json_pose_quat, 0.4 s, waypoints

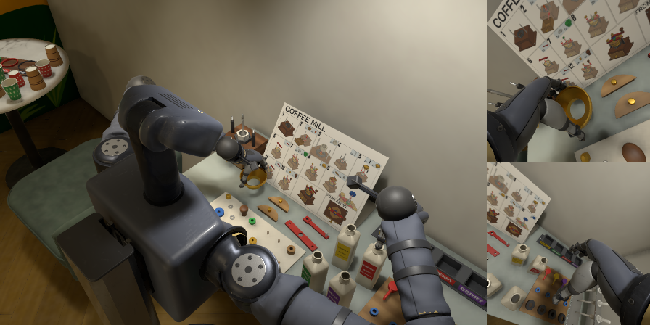R 440 -329 1140, 0 0 -100, 100 0 0, 96, tips 15 -12 123, 21 106 124, 4 106 125, -13 107 122, -28 104 102. L 522 203 880, 0 0 -100, -100 1 0, 94, tips 15 11 123, 21 -99 125, 4 -97 125, -13 -93 122, -28 -92 108. Base. Camera -221 -497 1939, 51 51 -70, 70 -71 -1
{"right": {"position": [0.440, -0.329, 1.140], "rotation": [0.001, -0.707, -0.707, 0.000], "gripper": 0.096, "thumb": [0.015, -0.012, 0.123], "index": [0.021, 0.106, 0.124], "middle": [0.004, 0.106, 0.125], "ring": [-0.013, 0.107, 0.122], "little": [-0.028, 0.104, 0.102]}, "left": {"position": [0.522, 0.203, 0.880], "rotation": [0.002, 0.704, -0.710, 0.001], "gripper": 0.094, "thumb": [0.015, 0.011, 0.123], "index": [0.021, -0.099, 0.125], "middle": [0.004, -0.097, 0.125], "ring": [-0.013, -0.093, 0.122], "little": [-0.028, -0.092, 0.108]}, "base": [0.000, 0.000, 0.000]}

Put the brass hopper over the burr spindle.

{"left": {"position": [0.575, 0.279, 1.000], "rotation": [0.005, 0.783, -0.622, 0.002], "gripper": 0.079, "thumb": [0.015, -0.004, 0.126], "index": [0.020, -0.090, 0.126], "middle": [0.005, -0.090, 0.125], "ring": [-0.013, -0.091, 0.122], "little": [-0.028, -0.093, 0.108]}}
